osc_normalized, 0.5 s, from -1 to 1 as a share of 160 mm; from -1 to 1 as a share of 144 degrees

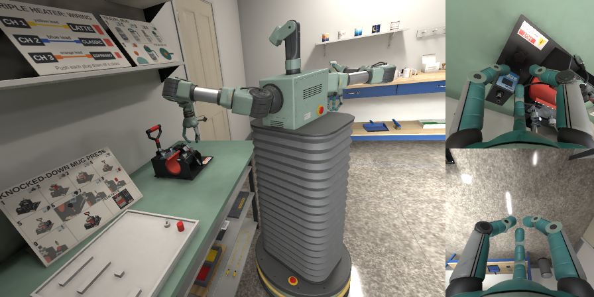R 104 -587 978, 0 0 -100, 100 -6 0, 14, tips 0 -15 147, 13 8 146, -13 7 146. L 540 269 967, 0 0 -100, -100 -2 0, 38, tips 0 27 146, 23 -14 147, -24 -14 146. Base. Camera -535 843 1372, 75 -54 -38, -63 -76 -15

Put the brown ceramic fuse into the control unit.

[0.002, -0.001, -0.001, 0.000, 0.000, 0.000, 0.80, 0.000, 0.000, 0.000, 0.000, 0.000, 0.000, 0.000, 0.000, 0.000, -0.095, 0.049, 0.082, 0.000, 0.001, 0.052, 0.60, 0.000, -0.032, 0.000, -0.021, 0.022, 0.003, 0.025, 0.018, 0.000, 0.000, 0.000, 0.000]
